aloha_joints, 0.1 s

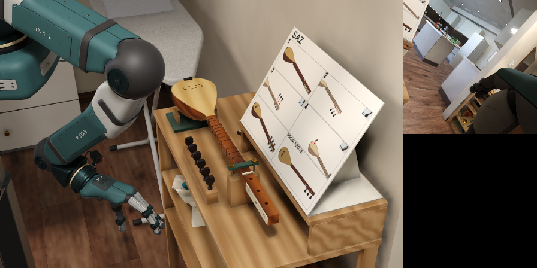R joints 32 99 131 -115 3, 308 -137 962, 42 -23 -88, 72 -51 48, 96, tips 15 -12 123, 21 106 124, 4 106 125. Torso joints 950. Base. Camera 443 -1009 1770, 0 83 -56, 100 -2 -3
[0.565, 1.721, 2.287, -2.009, 0.052, 1.00, 0.015, -0.012, 0.123, 0.021, 0.106, 0.124, 0.004, 0.106, 0.125, 0.950, 0.000, 0.000, 0.000]

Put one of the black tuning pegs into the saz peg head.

[0.565, 1.721, 2.287, -2.009, 0.052, 1.00, 0.015, -0.012, 0.123, 0.021, 0.106, 0.124, 0.004, 0.104, 0.125, 0.950, 0.000, 0.000, 0.000]
